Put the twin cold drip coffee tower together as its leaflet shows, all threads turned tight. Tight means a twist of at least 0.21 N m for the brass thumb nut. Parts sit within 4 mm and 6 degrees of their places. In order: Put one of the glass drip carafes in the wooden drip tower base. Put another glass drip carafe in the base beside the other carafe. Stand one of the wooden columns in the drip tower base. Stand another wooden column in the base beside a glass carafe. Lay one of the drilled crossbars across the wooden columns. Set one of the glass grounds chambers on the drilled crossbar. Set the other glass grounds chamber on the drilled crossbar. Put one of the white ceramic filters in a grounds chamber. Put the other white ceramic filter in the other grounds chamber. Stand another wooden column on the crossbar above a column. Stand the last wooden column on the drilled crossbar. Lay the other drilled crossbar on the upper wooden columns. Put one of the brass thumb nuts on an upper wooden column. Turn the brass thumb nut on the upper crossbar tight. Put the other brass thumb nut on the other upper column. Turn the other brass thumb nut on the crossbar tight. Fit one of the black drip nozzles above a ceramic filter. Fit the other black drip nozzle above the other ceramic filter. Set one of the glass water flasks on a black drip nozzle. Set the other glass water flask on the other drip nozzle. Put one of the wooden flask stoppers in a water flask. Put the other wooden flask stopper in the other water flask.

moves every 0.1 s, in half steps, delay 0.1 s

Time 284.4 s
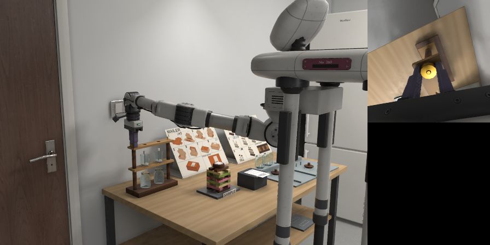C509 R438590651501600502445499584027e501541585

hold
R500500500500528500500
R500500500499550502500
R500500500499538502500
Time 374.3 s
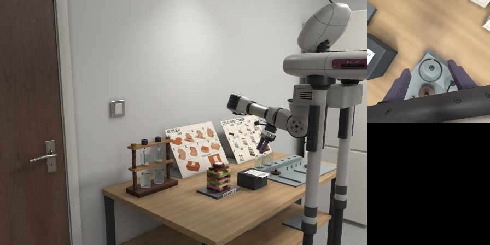C509 R610617726459591501501500600072e567540669

hold
hold
R500508500
R500520500
R500536500
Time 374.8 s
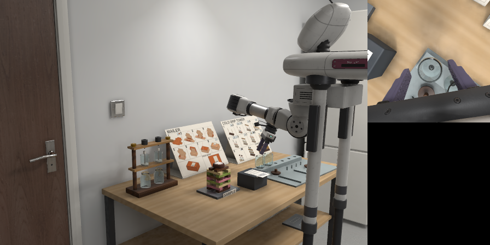C509 R610618726460591501501499600072e567540670

R498546499
R498546499
R500542500498500499460
R502532501498500499460
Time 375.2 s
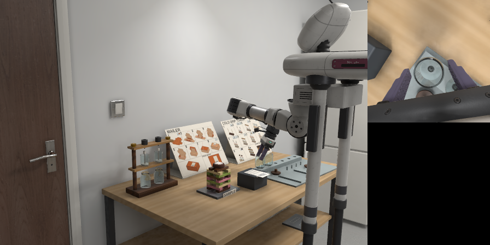C509 R610628726460591501501500600072e567545671

R502522501500500500460
hold
R501502498500500500460
R500500500500500500460
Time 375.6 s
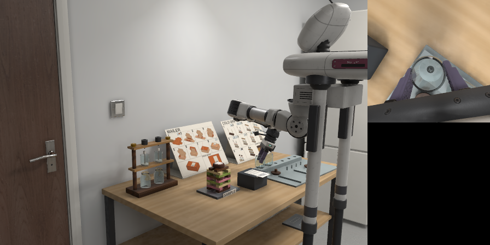C509 R610632726460591500501500600055e568548672

R500500500500500500490
R500500500500500500490
R500500500500500500490
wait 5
R500486500
R500472500
R498466499
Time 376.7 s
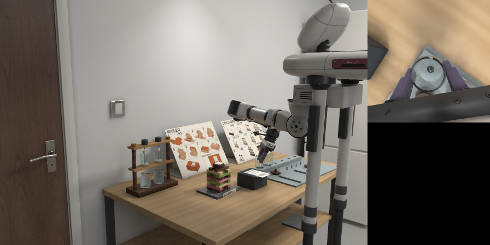C509 R610631726460591500501500600055e568547672

R494468498
R478468489
R461468478
R438462466
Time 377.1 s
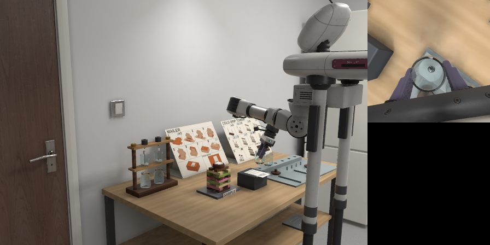C509 R609624725460591500501500600055e566543669

R420456459
R411454453
R410454451
R409454453
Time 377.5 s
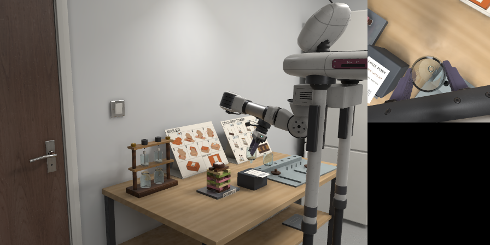C509 R593615717460592501501500600055e555535655

R409454453e456470407
R409456453
R407456452
R409456453e469494401
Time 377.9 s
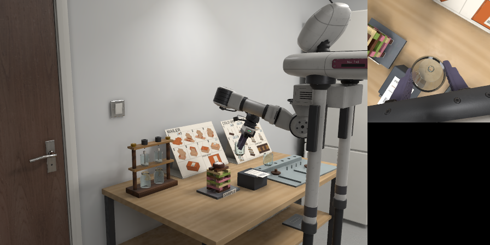C509 R574605706460592501501500600055e546528635

R409456453e469514401
R407458452e478506405
R407456452e490488407
R410456451e498482413
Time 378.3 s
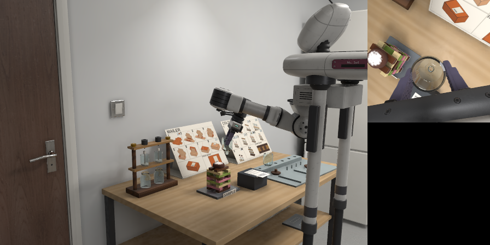C509 R554596696460592501501500600055e540528614

R409456453e501486416
R408456454
R409456453
R407456452
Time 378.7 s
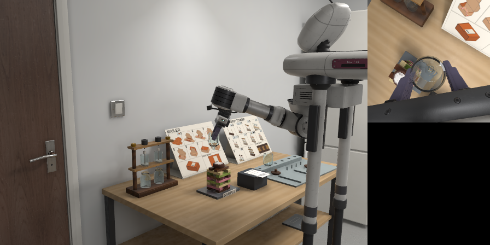C509 R535587685460592501501500600055e541525596

R408458450
R409458453
R409458453
R408458450
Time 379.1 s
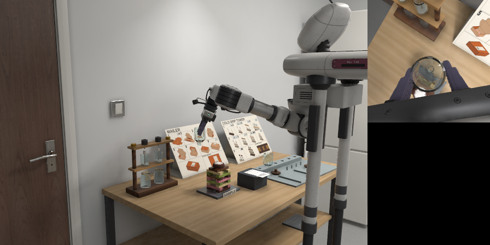C509 R516578674460592501501500600055e543524583

R408458450
R407458452
R407460454
R406460456
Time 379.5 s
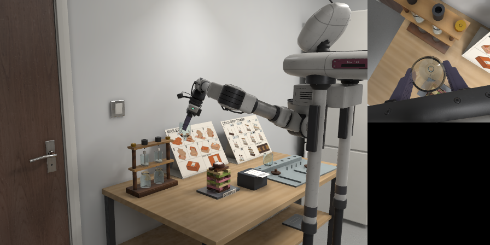C509 R497569664460592501501500600055e545523577

R404462455
R402464459
R401468462
R397474471
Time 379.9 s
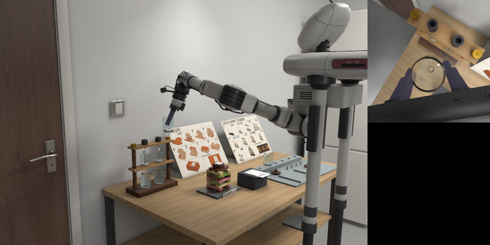C509 R476561654460592501501500600055e545523577

R394482479
R400498501
R413512519
R443520529
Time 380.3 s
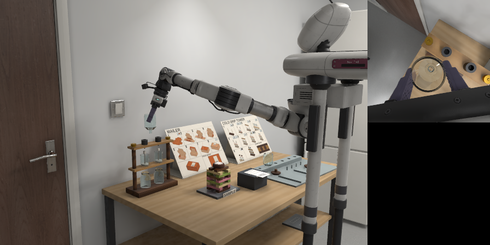C509 R455558649461592501501499600055e542525588

R472518527
R491512516
R500504506
hold
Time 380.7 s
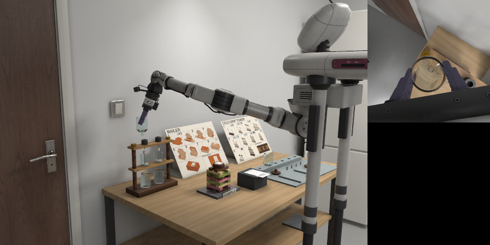C509 R447561653460592501501500600055e539528598

hold
R502502512
R505504526
R508512540
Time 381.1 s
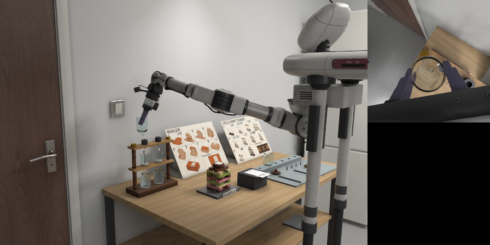C509 R447562655460592501501500600055e539529599

R510516545
R507522531
R503522514
R499520502
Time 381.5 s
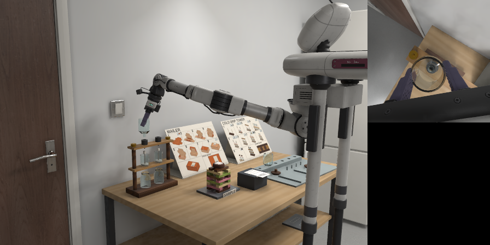C509 R449566662460592500501500600055e539530604

R500516500
R500514500
R500514500
R500516500
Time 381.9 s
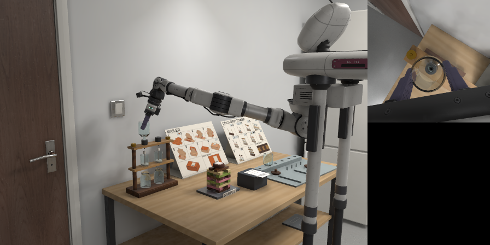C509 R448569662460592501501500600055e538532603

R500518500
R500516500
R501512498
R501506498
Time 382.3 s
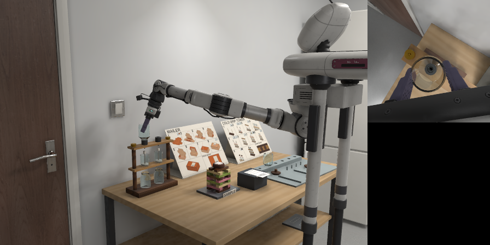C509 R448573662460592500501500600055e538533602

R500502500
hold
hold
R500500500
R498500499500500500514
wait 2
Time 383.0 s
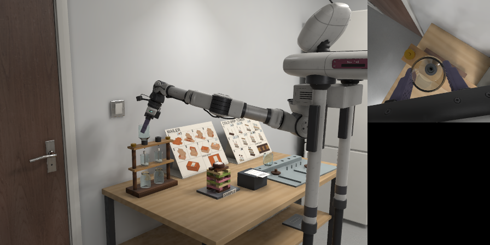C509 R448573662460592500501500600055e538533602

hold
hold
hold
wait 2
R500484500
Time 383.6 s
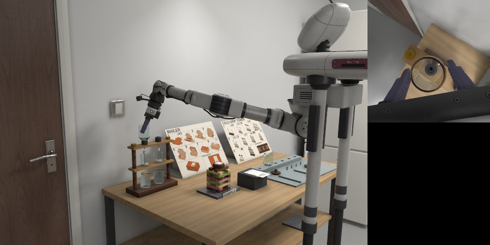C509 R448573662460592500501500600069e538534602

R500468500
R500448500
R502438501
R507440503
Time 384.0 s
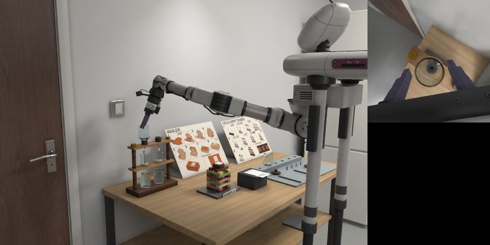C509 R448565662460592500501500600069e539531603

R519452507
R542460519
R569466528
R591476537501500498500e507480466
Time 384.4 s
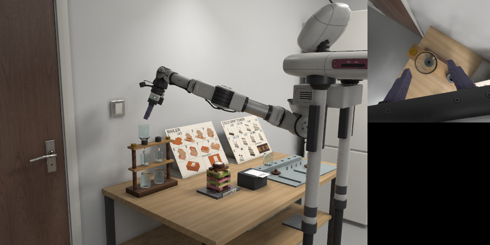C509 R455555665460592501501500600069e540525604

R602488541e506486470
R606502543500500496500
R606510543500500496503
R605516544500500496500
